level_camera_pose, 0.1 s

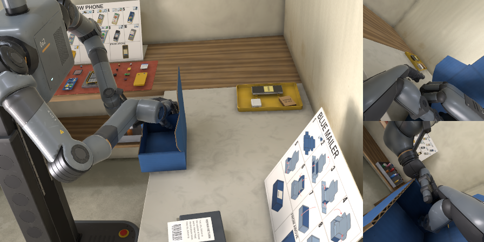R -127 847 1269, 31 91 26, -5 -26 96, 7, tips 16 36 123, 25 59 124, 6 60 124, -14 61 121. L -133 815 1294, 67 8 -73, -74 -3 -68, 96, tips 26 13 122, 29 -103 125, 6 -107 125, -18 -107 121. Base. Camera 1686, -5 55 83, 100 10 0
R468712567531591526495474596007t500500500i500500500m500500500r500500500 L467704573567508427426497432096t500500500i500500500m500500500r500500500 B500500500

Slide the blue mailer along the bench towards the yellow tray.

R468712567531591526495474596000t501504499i500498499m500497499r500499500 L467706574568508427427499432096t480500498i500498500
